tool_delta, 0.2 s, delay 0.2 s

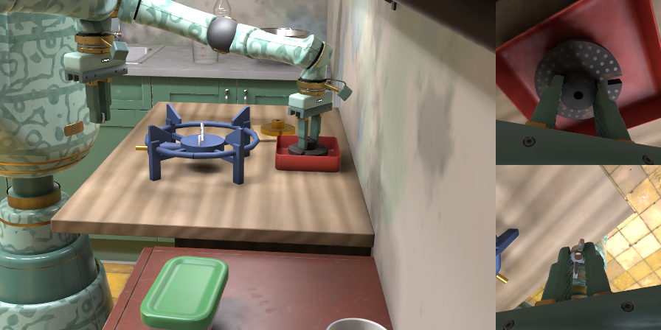R -275 294 1095, 0 100 0, -56 0 -83, 14. L 153 427 1370, 0 100 1, -69 0 -72, 33. Base. Camera 473, 1 34 94, 100 -2 0

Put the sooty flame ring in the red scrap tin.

R499500500500500500486 L499501516500500500467 B500500500
